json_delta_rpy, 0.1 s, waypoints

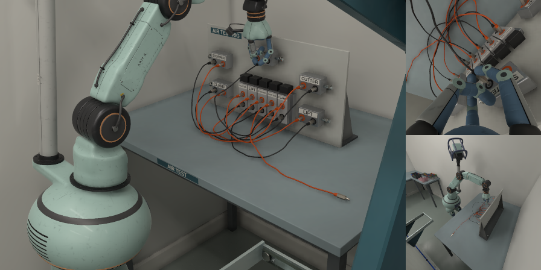R 587 1 260, 9 1 -100, 98 20 9, 16, tips 0 28 101, 12 4 144, -7 0 142. Base. Camera -644 -1115 778, 59 68 -43, 74 -67 -4

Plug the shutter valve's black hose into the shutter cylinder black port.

{"arm": {"position": {"x": 5.7, "y": -3.6, "z": -5.9}, "rotation": {"roll": 0.0, "pitch": 0.2, "yaw": -0.3}, "grip": 0.01, "thumb": {"thumb_x": 0.0, "thumb_y": -0.5, "thumb_z": -1.5}, "index": {"index_x": -8.4, "index_y": -1.0, "index_z": -3.5}, "middle": {"middle_x": 11.5, "middle_y": -1.3, "middle_z": -6.9}}, "base": {"forward": -0.3, "left": -0.3, "turn_left": 0.0}}
